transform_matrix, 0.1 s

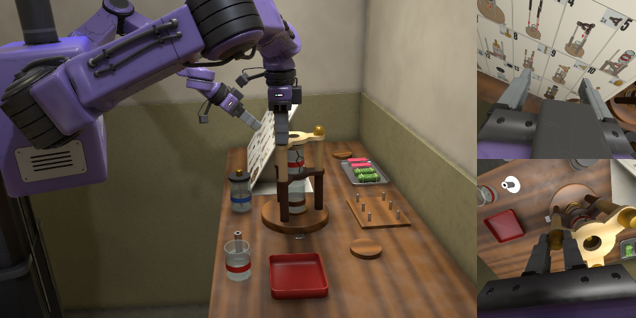R 518 -62 242, 0 0 -100, 44 90 0, 23. L 556 270 187, 71 -4 -71, -5 -100 0, 80. Camera 173 -906 541, 25 90 -36, 95 -29 -7
right matrix: -0.898 0.440 0.002 0.518 0.440 0.898 -0.001 -0.062 -0.002 0.000 -1.000 0.242; gripper: 0.023
left matrix: 0.707 -0.055 0.706 0.556 -0.036 -0.999 -0.041 0.270 0.707 0.003 -0.707 0.187; gripper: 0.080

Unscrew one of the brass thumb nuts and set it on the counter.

right matrix: -0.980 -0.198 0.002 0.517 -0.198 0.980 0.000 -0.062 -0.002 0.000 -1.000 0.242; gripper: 0.012
left matrix: 0.706 -0.055 0.706 0.556 -0.036 -0.999 -0.041 0.270 0.707 0.003 -0.707 0.187
